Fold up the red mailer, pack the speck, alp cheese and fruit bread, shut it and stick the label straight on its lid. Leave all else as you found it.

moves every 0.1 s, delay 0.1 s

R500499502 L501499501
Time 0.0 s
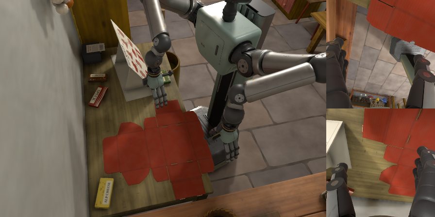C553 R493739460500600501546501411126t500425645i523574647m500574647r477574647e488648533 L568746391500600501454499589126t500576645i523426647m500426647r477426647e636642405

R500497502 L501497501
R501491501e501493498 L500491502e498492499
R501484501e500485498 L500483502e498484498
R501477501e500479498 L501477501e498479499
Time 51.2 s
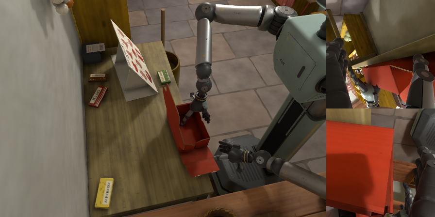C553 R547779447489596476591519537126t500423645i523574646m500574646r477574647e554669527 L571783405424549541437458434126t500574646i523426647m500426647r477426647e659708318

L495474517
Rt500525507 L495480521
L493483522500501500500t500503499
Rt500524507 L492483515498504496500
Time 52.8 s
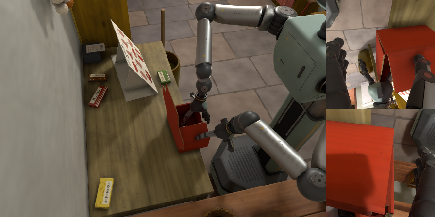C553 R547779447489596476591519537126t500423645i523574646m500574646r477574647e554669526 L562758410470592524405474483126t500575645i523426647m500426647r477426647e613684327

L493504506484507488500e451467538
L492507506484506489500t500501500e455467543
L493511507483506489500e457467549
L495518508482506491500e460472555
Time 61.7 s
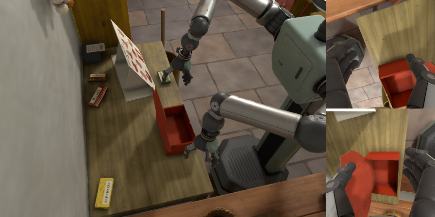C553 R518715474474597499596526510086t500444645i523548647m500548647r477548647e567629537 L544737369493599488401495516087t500557646i523452647m500452647r477452647e606638339

R497453525494519505500t500508499i500495500m500495500r500496500e522479521 Lt500492499i500504500m500504500r500504500
R496457523494518505500t500509500i500496500m500496500r500497500e522478517 Lt500491499i500503500m500503500r500503500
R498472514496511503500t500501500i500498500m500497500e514486509 Lt500499500i500502500m500502500
R501490504499504501500t500513500i500491499m500491499r500490499 Lt500487500i500509500m500509500r500510500
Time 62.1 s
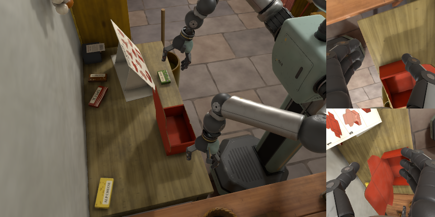C553 R517701481469595498594531489076t500450645i523545647m500544647r477545647e576621545 L543737369493599488401495516078t500550645i523454647m500454647r477455647e605638339

Rt500501500i500499500m500499500r500499500 Lt500499500i500502500m500501500r500501500
R500500499t500503500 Lt500497500
hold
Rt500501500
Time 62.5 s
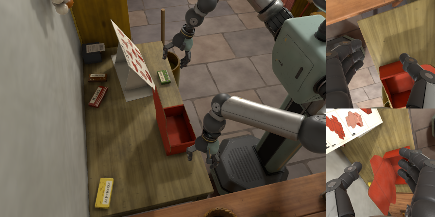C553 R517701481469595499594531488071t500454645i523543647m500542647r477543647e576621545 L543737369493599488401495516073t500547645i523457647m500456647r477457647e605638339

B502498502
Li500499500 B507492507
B515483515
B524474522
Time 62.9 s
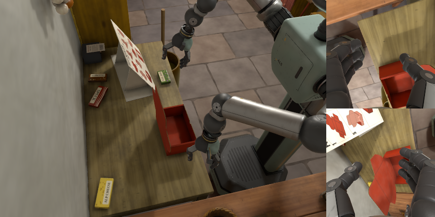C553 R514700480468595498594532491071t500455645i523543647m500543647r477543647e570621546 L543737368493599488401495513073t500547645i523456647m500455647r477456647e604638341

B531467528
B537461534
B540457537
B543454540
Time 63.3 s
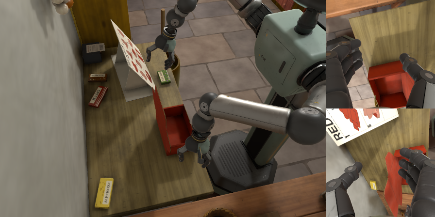C553 R492701477469595495595531500071t500455645i523543647m500543647r477543647e543621547 L531738369495599487400495504073t500547645i523456647m500455647r477456647e597639347

B544453542
L502499500 B543455541
B541457539
B538460535
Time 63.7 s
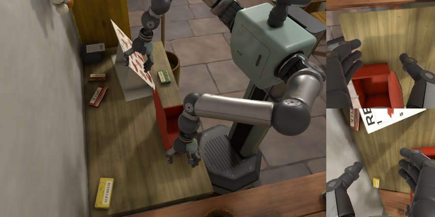C553 R467701470470595491594531512071t500455645i523543647m500543647r477543647e510621546 L520737368496599486400495491073t500547645i523456647m500455647r477456647e588638353

B533464531
B526472524
B519480518
B510488510
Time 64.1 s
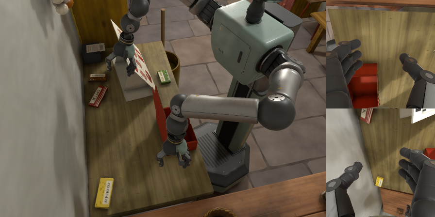C553 R451701464471595489593531519071t500455645i523543647m500543647r477543647e488621543 L512737366498599486401495484073t500547645i523456647m500455647r477456647e582638357

hold
hold
hold
hold
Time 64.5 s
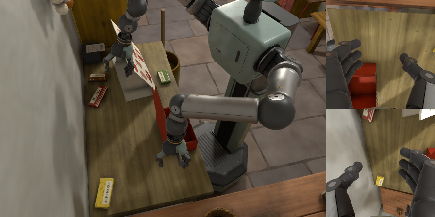C553 R452700464471595488593531520071t500455645i523543647m500543647r477543647e487621543 L513737366497599486402495483073t500547645i523456647m500455647r477456647e581638357

hold
hold
hold
R503498501
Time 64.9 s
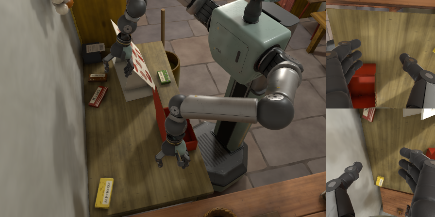C553 R451701463471595489593531519071t500455645i523543647m500543647r477543647e487621543 L512738366498599486402495483073t500547645i523456647m500455647r477456647e581638358

hold
hold
R487516509500504497500
R474533517501508494500
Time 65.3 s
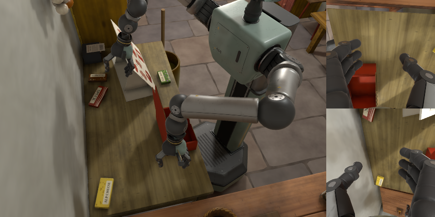C553 R450703465472595489594529517071t500455645i523543647m500543647r477543647e486623543 L513737366497599486402495483073t500547645i523456647m500455647r477456647e581638358

R468541521501510493500
R469540521501510493500
R471538520501510494500
R471538521501510494500e489521491
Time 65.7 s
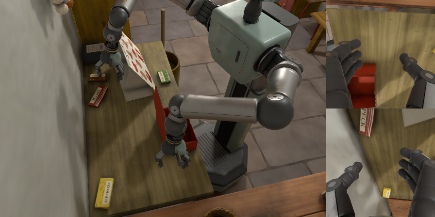C553 R436721474482598495598518503071t500455645i523543647m500543647r477543647e480633543 L512737366498599486402495483073t500547645i523456647m500455647r477456647e581638357

R471538520501510494500e490521488
R471537519501510494500e488528486
R471538519501510494500e487534485
R470539520501510494500e489532480
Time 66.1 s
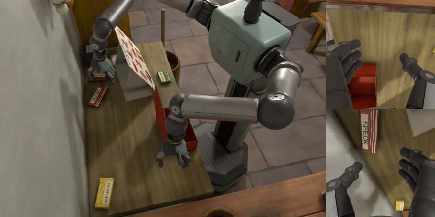C553 R423738483491600498599508488071t500455645i523543647m500543647r477543647e475644538 L513737366497599486402495483073t500547645i523456647m500455647r477456647e581638357

R470539521501510493500e491532473
R472535519501509494500e492538470
R484520511500505497500
hold
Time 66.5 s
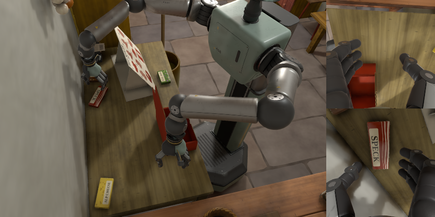C553 R411753490501600500597499476071t500455645i523543647m500543647r477543647e472658528 L512738366498599486402495483073t500547645i523456647m500455647r477456647e581638357

R502498501500501501500
hold
R502498500
hold
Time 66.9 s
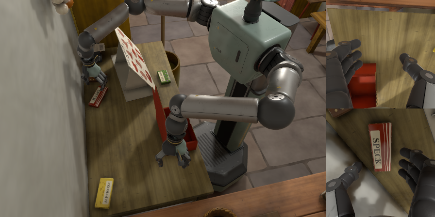C553 R412753490500600500597500476071t500455645i523543647m500543647r477543647e472658529 L513737366497599486402495483073t500547645i523456647m500455647r477456647e581638357

hold
R501499500
R501499500
hold
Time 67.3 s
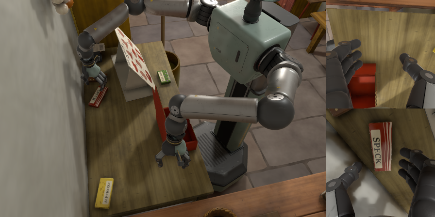C553 R411753490500600500597500476071t500455645i523543647m500543647r477543647e472658528 L513737366498599486402495483073t500547645i523456647m500455647r477456647e581638357

hold
R502518498t500499500i500502500m500502500r500502500
R503536495
R503539495
R501531497t500499500
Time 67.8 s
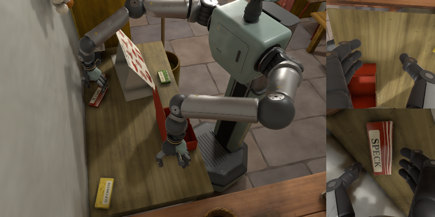C553 R412763489500600500597500476072t500454645i523545647m500544647r477545647e472665525 L513737366497599486402495483073t500547645i523456647m500455647r477456647e581638357

R502525500e501523491
R503521501
R502512501500501500500
hold
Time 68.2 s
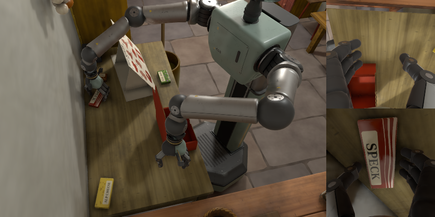C553 R412774488500600500597500475073t500454645i523545647m500545647r477545647e472672523 L513737366497599486402495483073t500547645i523456647m500455647r477456647e581638357

hold
hold
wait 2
R502498501
R503498502
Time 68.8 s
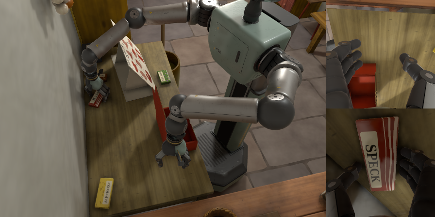C553 R411774488500600500597500475073t500454645i523545647m500545647r477545647e472672523 L513737366497599486402495483073t500547645i523456647m500455647r477456647e581638357

hold
hold
hold
Rt500503500i500497500m500496500r500497500
Rt500505500i500495500m500495500r500495500
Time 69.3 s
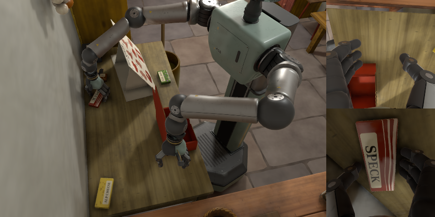C553 R412774488500600500597500475072t500454645i523545647m500544647r477545647e472672523 L513737366497599486402495483073t500547645i523456647m500455647r477456647e581638357

Rm500495500
Rt500504500i500495500m500495500r500495500
Rt500505500i500495500m500495500r500495500
Ri500495500m500495500r500495500
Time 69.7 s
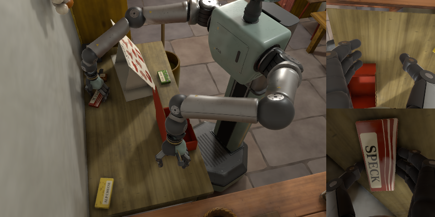C553 R412774488500600500597500475061t500459645i523539647m500538647r477539647e472672523 L513737366497599486402495483073t500547645i523456647m500455647r477456647e581638357

Rt500505500i500495500m500495500r500495500
Rt500505500i500495500m500495500r500495500
Rt500500499i500495500m500499500r500495500
Rt500501500i500499500r500499500
Rt500505499i500499499m500498499r500499499
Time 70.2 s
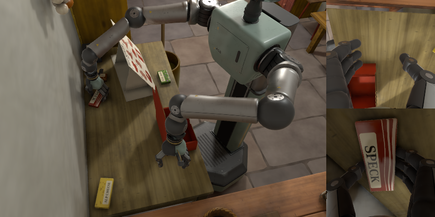C553 R412774488500600500597500475056t500461645i523534647m500535647r477534647e472672523 L513737366497599486402495483073t500547645i523456647m500455647r477456647e581638357

Rt500510498i500498499m500496499r500498499
Rt500511498i500496499r500496499
Rm500496500
Ri500495500m500495500
Rt500509499
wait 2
R502481500
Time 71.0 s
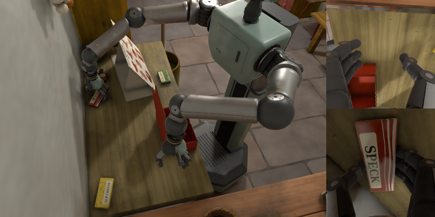C553 R412774488501600500597500475054t500463645i523535647m500534647r477534646e472672523 L513737366498599486402495483073t500547645i523456647m500455647r477456647e581638357

R503464499500499501500
R508455496498498503500
R515453494497496504500
R523451489496493506500
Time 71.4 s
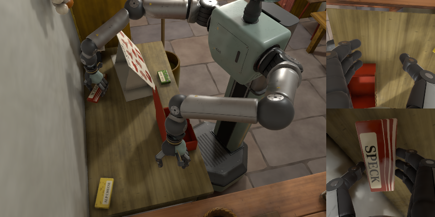C553 R415757487496600498598503478054t500463645i523535647m500534647r477534646e472660534 L513737366498599486402495483073t500547645i523456647m500455647r477456647e581638357

R530453484496490509500
R534453481495489510500
R534454481494489510500e509479527
R533455481494488510500e510480523
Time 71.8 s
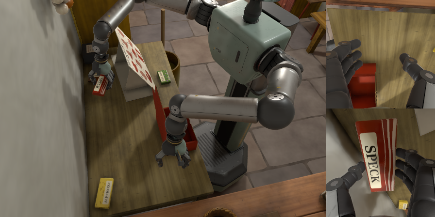C553 R429734478481597487598519495054t500463645i523535647m500534647r477534646e476650549 L513737366498599486402495483073t500547645i523456647m500455647r477456647e581638357

R534454481494488510500
R534455482495489510500
R534454482494489510500
R534455482494488509500
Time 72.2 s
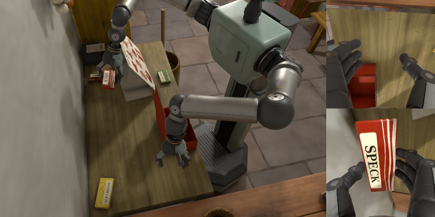C553 R443715469469592475594534509054t500463645i523535647m500535647r477534646e480644558 L513737366498599486402495483073t500547645i523456647m500455647r477456647e581639358

R535455482494488509500e508484507
R540460485495490506500e508483505
R546467490496492502500e508486505
R551480497498495495500e509485506
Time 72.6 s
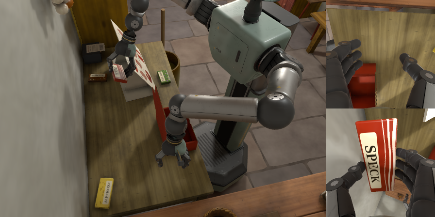C553 R458700464466587465589542519054t500463645i523535647m500535647r477534646e484637562 L513737366498599486402495483073t500547645i523456647m500455647r477456647e581639358

R555490503499497490500e510485507
R558496507500498487500e507491508
R557499509500499485500e504498507
R558501508501500484500e502500505
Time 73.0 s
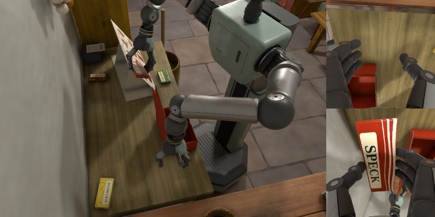C553 R486698466485592463595524521054t500463645i523535647m500535647r477534646e488633566 L513737366497599486402495483073t500547645i523456647m500455647r477456647e581638358

R556505505502500486500e500498499
R553514497504500488500e495494482
R549524487507500490500e489490461
R541534478510500494500e485488439
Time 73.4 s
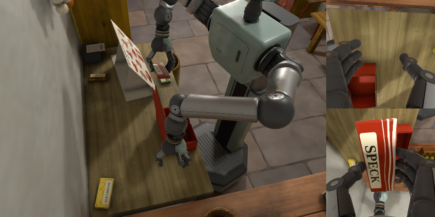C553 R506704465498595468597509522054t500463645i523535647m500535647r477534646e486630558 L513737366497599486402495483073t500547645i523456647m500455647r477456647e581638358

R533538472511500497500e487490424
R529541470512500498500e491496417
R527540470511500499500
R522539469509500500500
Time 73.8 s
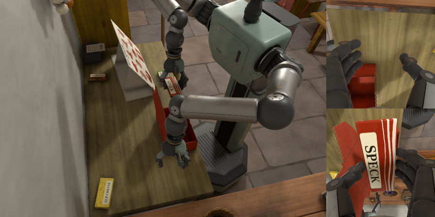C553 R518722452501599486597502522054t500463645i523535647m500535647r477534646e482627523 L513738366498599486402495483073t500547645i523456647m500455647r477456647e581638358

R517536468507500500500
R511535468506500500500
R507534467505500501500
R505534466504499501500e514520451
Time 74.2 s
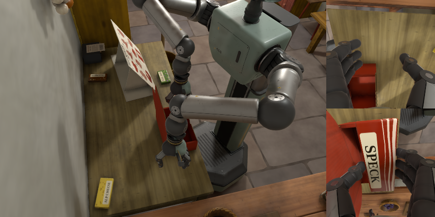C553 R523740435500600497597500523054t500463645i523535647m500535647r477534646e485636496 L513737366497599486402495483073t500547645i523456647m500455647r477456647e581638357

R505530468503499501500e515520458
R503518482502500501500e509514476
R501505496e503504493
hold
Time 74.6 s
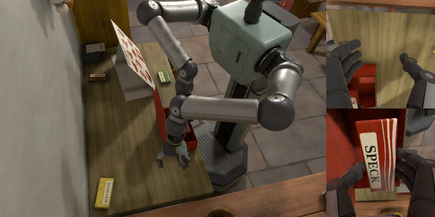C553 R524748428499600501597500523054t500463645i523535647m500535647r477534646e490641484 L513738365497599486402495483073t500547645i523456647m500455647r477456647e581638357

hold
hold
hold
R500499500
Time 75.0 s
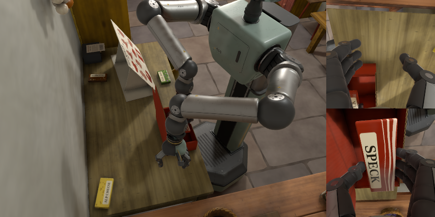C553 R524747428500600500597500523054t500463645i523535647m500535647r477534646e490641484 L513737366497599486402495483073t500547645i523456647m500455647r477456647e581638358

R499499501
hold
R500499502
hold
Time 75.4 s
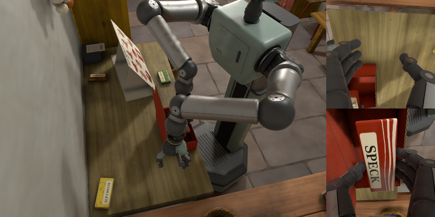C553 R524747428499600500597500523054t500463645i523535647m500535647r477534646e490641484 L513737366497599486402495483073t500547645i523456647m500455647r477456647e581638357

hold
R493510499
R487523498
R489532499
R496536500
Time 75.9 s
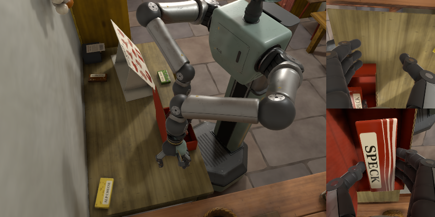C553 R520754427499600500597500523054t500463645i523535647m500535647r477534646e488647483 L513737366497599486402495483073t500547645i523456647m500455647r477456647e581638357

R500537501
R502534501e501524491
R501526501499500500500e501517494
R500517502e500513497
